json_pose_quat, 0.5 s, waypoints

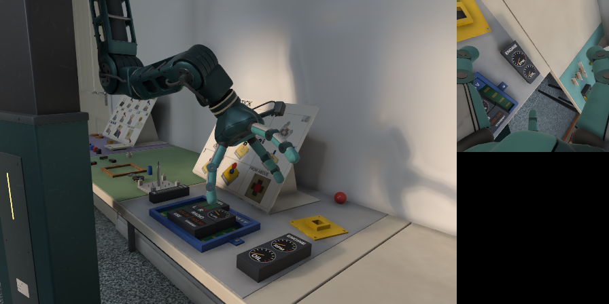R 35 -460 946, -20 -57 -79, -97 0 24, 148, tips 0 -97 145, 84 48 145, -84 48 145. Base. Camera -470 -682 1122, 84 49 -22, 51 -86 3
{"arm": {"position": [0.035, -0.460, 0.946], "rotation": [0.293, 0.695, -0.643, 0.129], "gripper": 0.148, "thumb": [0.000, -0.097, 0.145], "index": [0.084, 0.048, 0.145], "middle": [-0.084, 0.048, 0.145]}, "base": [0.000, 0.000, 0.000]}

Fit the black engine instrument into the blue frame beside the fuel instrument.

{"arm": {"position": [0.018, -0.514, 0.917], "rotation": [0.365, 0.704, -0.595, 0.134]}}
